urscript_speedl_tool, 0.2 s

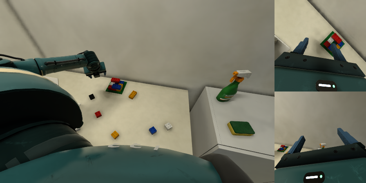R 431 21 150, 10 7 99, 95 -30 -8, 110. L -250 493 587, -17 85 49, 94 -1 33, 77. Base. Head 33 48. Camera 1401, 0 74 67, 100 0 0

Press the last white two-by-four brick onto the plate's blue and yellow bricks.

speedl(in_tool([0.000, 0.000, 0.000, 0.00, 0.00, 0.00]), a=5) # right
rq_move(0) # right
speedl(in_tool([-0.115, -0.183, -0.085, 0.31, -0.17, -0.54]), a=5) # left
rq_move(78) # left
set_base([0.000, 0.000, 0.00])
set_head([0.00, 0.00])
